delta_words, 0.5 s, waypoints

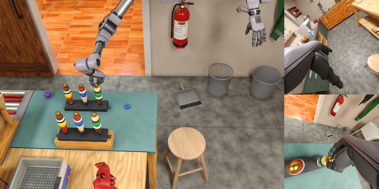R -345 1259 1265, -13 98 -14, 66 19 73, 21, tips 14 27 124, 22 62 125, 5 63 126, -12 43 55, -28 40 51. L 594 1048 1390, 0 100 0, -19 0 98, 96, tips 15 12 123, 26 -105 124, 5 -106 125, -16 -106 122, -40 -102 103. Base. Camera 1482, -3 73 68, 100 5 0

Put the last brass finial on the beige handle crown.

R right 2 near 3 cw 55 tipleft 1 close 15t502521494i499489497m500490495r500500500l500499501 L right 0 B500500500
